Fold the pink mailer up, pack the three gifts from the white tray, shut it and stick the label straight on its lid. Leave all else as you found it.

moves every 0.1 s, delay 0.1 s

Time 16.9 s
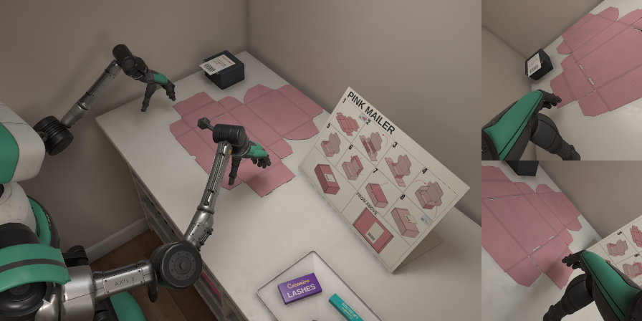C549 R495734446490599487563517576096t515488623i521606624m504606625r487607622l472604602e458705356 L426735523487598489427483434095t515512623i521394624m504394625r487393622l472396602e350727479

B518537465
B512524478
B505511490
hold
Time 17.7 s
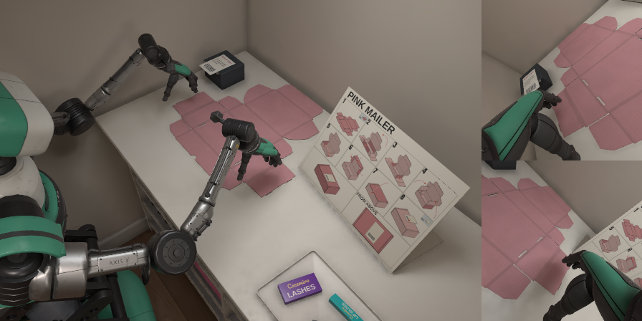C549 R502734448488599488571517569096t515488623i521606624m504606625r487607622l472604602e456704363 L441735532486599490420483442095t515512623i521394624m504394625r487393622l472396602e361727497

hold
hold
Lt501499500i500499500
Lt524485503i501491496m500495499r500499500
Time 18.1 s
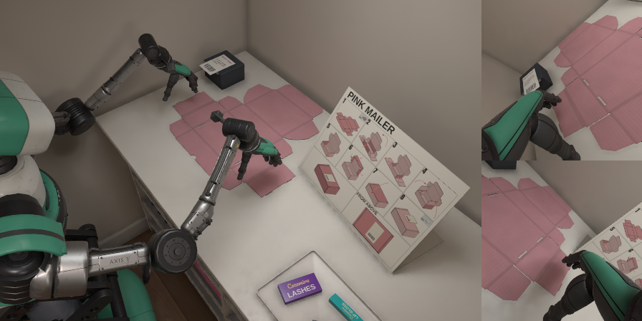C549 R502734449488599488571517569096t515488623i521606624m504606625r487607622l472604602e456705363 L441735532486598490420483442095t515512623i521394624m504394625r487393622l472396602e361727497

Lt552455494i503480490m500483497r499490497l498497498
Lt558426475i505465476m500470490r497479491l496495496
Lt531410456i505468474m500462481r496475486l492488490
Lt492423456i503481483m500471481r496474481l490482483
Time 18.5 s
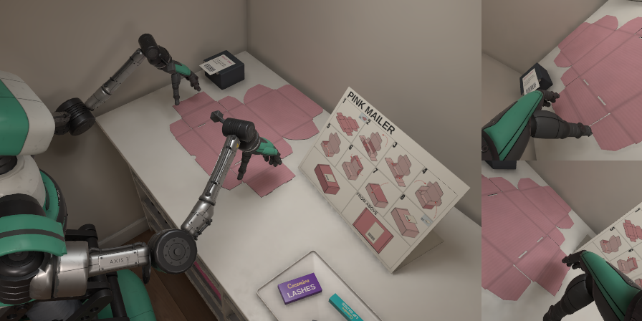C549 R502734449488599488571517569096t515488623i521606624m504606625r487607622l472604602e456705363 L441735532486598490420483442074t574459612i525369610m504371620r486378616l470394601e361727497

Lt477453472m500485488
Lt485483489i500497496m500494494r499490490l495491490
Lt491494498i500499498r499495495
Rt502501500i500501500
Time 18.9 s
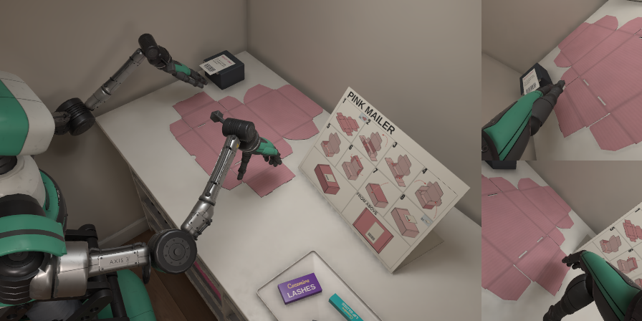C549 R502734449488599488571517569096t515488623i521606624m504606625r487607622l472604602e456705363 L441735532486598490420483442030t559398575i526358599m504348603r483357599l461379588e361727497

Rt524515503i501509496m500505499r500501500 Li500500499r500499499
Rt552545494i502520490m500517497r499510496l499503498 Lt498499499i500499499
Rt558574475i505535475m500530490r498521491l496505496 Li500499499
Rt531590456i505532474m500538481r496525486l491512490
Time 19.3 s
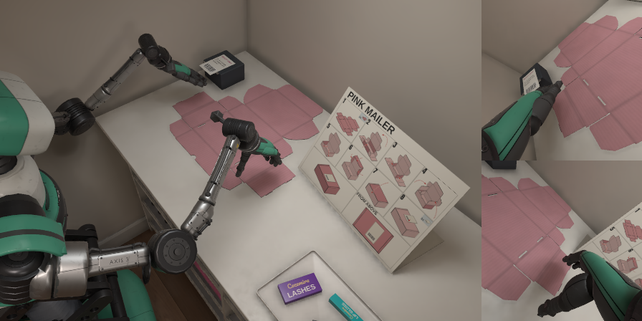C549 R502734449488599488571517569090t553512623i522617619m504617624r487612620l472605602e456705363 L441735532486598490420483442028t555396575i526360601m504347602r482355598l461380589e361727497

Rt495575457i504519482m500529481r496526482l489518483 Li500498498
Rt480545473m501515488 Li501498497
Rt483519490i501504495m501506494r499511490l496509490 Li500499498
Rt490507497i500503496r499505495l498503496
